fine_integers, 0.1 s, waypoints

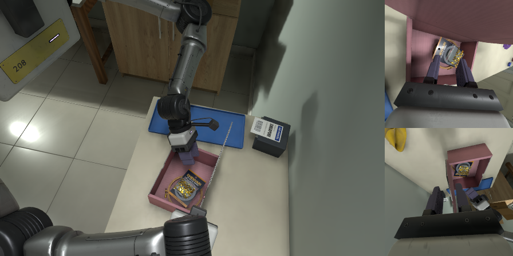R 644 -194 259, -2 34 -94, -100 -7 0, 30. L 548 9 148, 53 -35 -77, 4 -90 44, 36. Base. Camera 650 -309 856, -17 50 -85, 90 42 7
64438,-19387,25870,-21047,19669,3708,2962,54827,925,14816,26077,2234,7372,3616,0,0,0

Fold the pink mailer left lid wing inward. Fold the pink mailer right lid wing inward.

64350,-19430,25865,-21097,19613,3669,2962,53872,9551,17803,22842,8547,2012,3616,-32,-7,1
